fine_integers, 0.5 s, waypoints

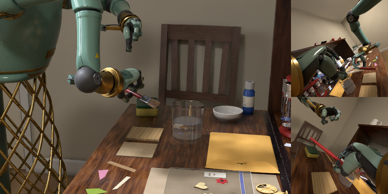R 397 -133 113, 11 63 -77, 56 60 57, 0, tips 15 29 90, 16 47 91, 5 38 53. L 367 -11 217, 15 -71 -69, -44 57 -69, 15, tips 14 -20 91, 14 -59 91, 6 -36 62. Camera 609 -1159 397, -17 95 -27, 98 18 0
39737,-13350,11296,-8928,-27254,-10238,30,1474,2921,9010,1558,4658,9106,519,3764,5309,36726,-1139,21690,7386,-27484,12245,1501,1378,-1996,9073,1412,-5892,9130,551,-3622,6222

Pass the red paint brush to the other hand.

41322,-9712,15154,-4305,-27698,-11980,3,1557,3540,8733,1649,4121,8815,519,3767,5300,37362,-1966,21097,2848,-27129,14749,1494,1376,-1983,9000,1403,-5969,9151,554,-3621,6211
